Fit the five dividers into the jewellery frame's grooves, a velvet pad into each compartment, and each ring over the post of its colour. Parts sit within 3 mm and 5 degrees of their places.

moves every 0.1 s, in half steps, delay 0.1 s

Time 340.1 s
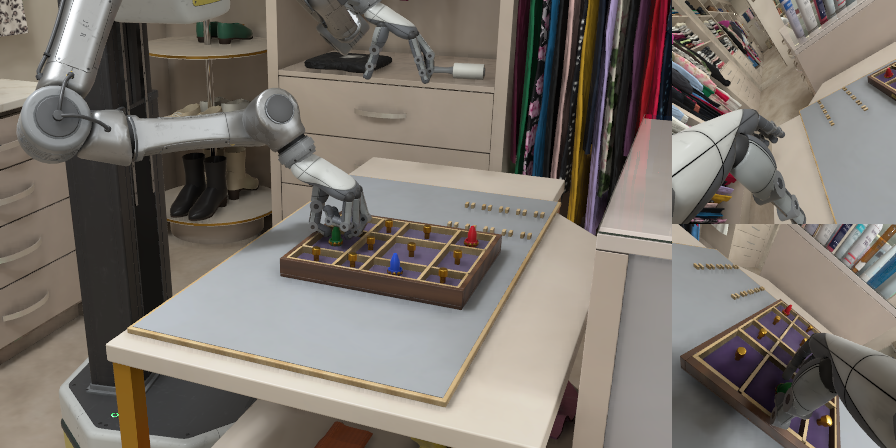C520 R505628579500600501595501469011t517531622i518570624m507547580r489544571e397576559 L534580681500600500402500519103t509510633i525388635m506387635r489387631e505567767

R504392509
R515382524e551486469
R526388540e578498479
R541410562e604516502
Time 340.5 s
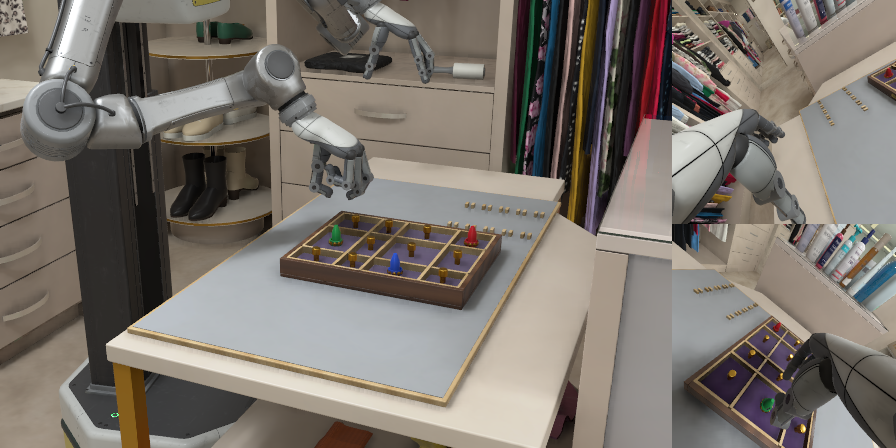C520 R506609581500600501595500469011t517531622i518570624m507547580r489544571e402573553 L534580681500600500402500519103t509510633i525388635m506387635r489387631e505567767

R553434582e622532526
R564462597497500500500e631538549
R571484607e630538565
R569498603
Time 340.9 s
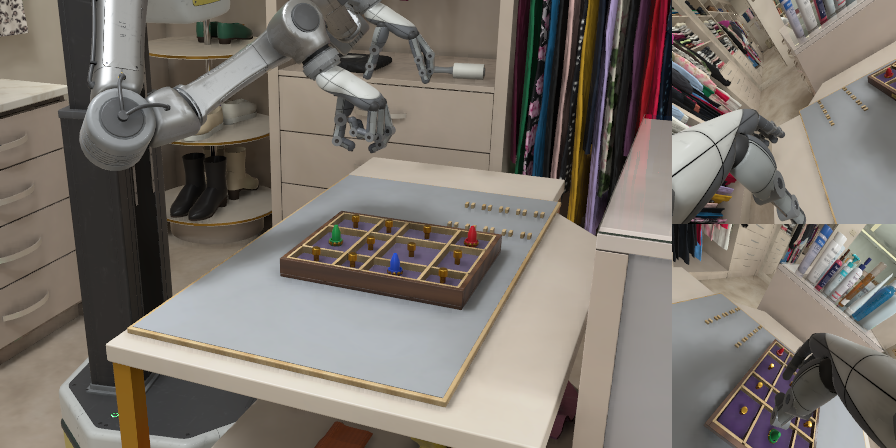C520 R517595596500600501595500469011t517531622i518570624m507547580r489544571e425578558 L534580681500600500402500519103t509510633i525388635m506387635r489387631e505567767

R560506592
R542514566
R523522540
R507518517
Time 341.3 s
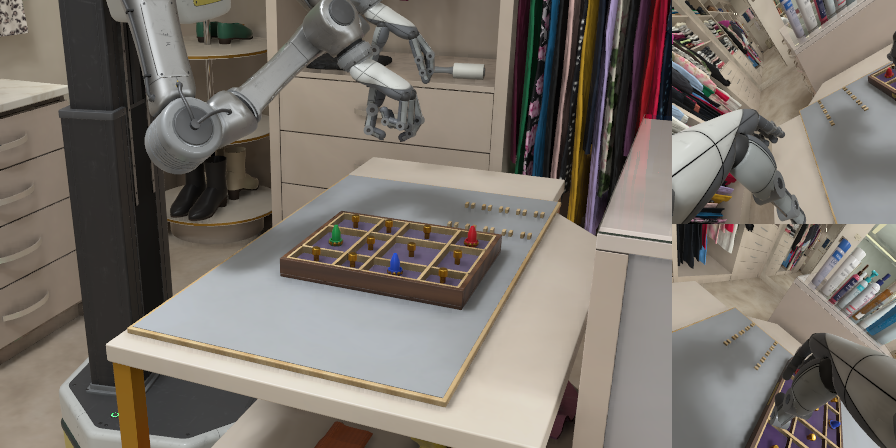C520 R530596615500600500595500469011t517531622i518570624m507547580r489544571e444584571 L534580682500600500402500519103t509510633i525388635m506387635r489387631e505567766

R501508504
hold
hold
hold
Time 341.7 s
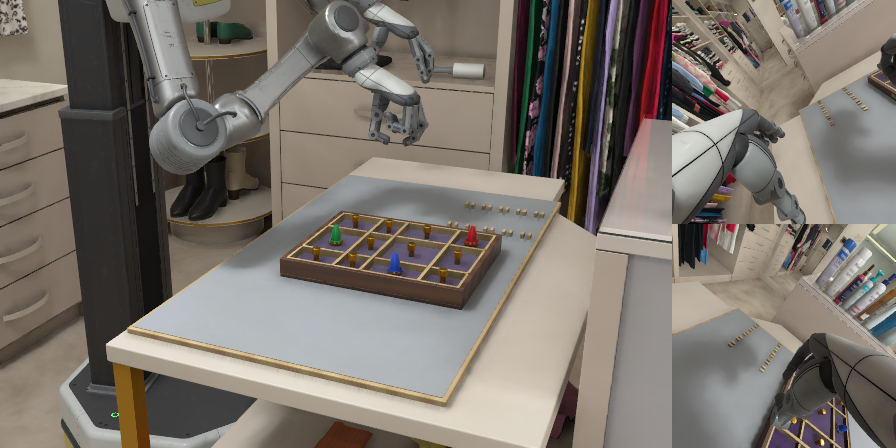C520 R531599617500600500595500469011t517531622i518570624m507547580r489544571e444584573 L534580682500600500402500519103t509510633i525388635m506387635r489387631e505567767

hold
hold
hold
R499498498
